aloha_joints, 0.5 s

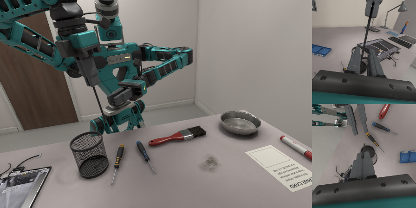R joints -26 130 38 91 -47 93 -75, 422 -318 261, -3 15 -99, 99 17 0, 5. L joints 88 6 -99 98 -18 -15 -74, 409 -255 179, 22 -97 -9, -98 -22 0, 20. Torso joints 139. Camera 846 -504 369, -64 65 -41, 73 68 -7
[1.540, 0.107, -1.730, 1.706, -0.306, -0.260, -1.285, 0.21, -0.457, 2.263, 0.670, 1.580, -0.813, 1.615, -1.316, 0.05, 0.139]

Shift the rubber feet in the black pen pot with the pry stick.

[1.540, 0.107, -1.730, 1.706, -0.306, -0.260, -1.286, 0.21, -0.505, 2.177, 0.609, 1.484, -0.982, 1.623, -1.467, 0.00, 0.140]
